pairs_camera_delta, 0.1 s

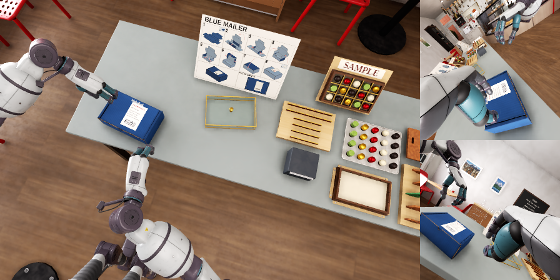R -238 65 959, 9 -29 95, 17 -94 -30, 20, tips 21 37 154, 30 78 154, 6 78 154. L -435 -174 1040, 5 30 95, -96 -25 13, 45, tips 21 -25 153, 30 -91 155, 6 -91 154. Base. Camera 1936, 2 -29 -96

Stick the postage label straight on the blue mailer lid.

R: position x=+0 y=+0 z=+0 rotation rx=+0.0 ry=+0.1 rz=+0.1 grip=+1 thumb thumb_x=+0 thumb_y=+0 thumb_z=+0 index index_x=+0 index_y=+1 index_z=+0 middle middle_x=+0 middle_y=-1 middle_z=+0 | L: position x=-54 y=-4 z=-9 rotation rx=-0.3 ry=-0.6 rz=-6.7 grip=-1 thumb thumb_x=+0 thumb_y=+0 thumb_z=+0 index index_x=+0 index_y=+0 index_z=+0 middle middle_x=+0 middle_y=+0 middle_z=+0 | base forward=+0 left=+0 turn_left=+0.0
